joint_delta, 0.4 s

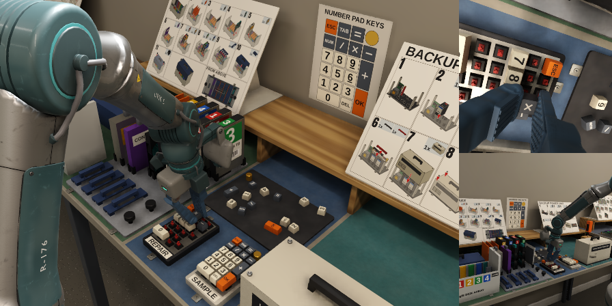R joints -32 19 116 -8 36 123, 468 253 55, 18 2 -98, 98 10 18, 14. Torso joints 41. Base. Camera 72 -344 699, 52 64 -57, 78 -63 0

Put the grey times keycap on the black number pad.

R500504501499496501494 B500500500
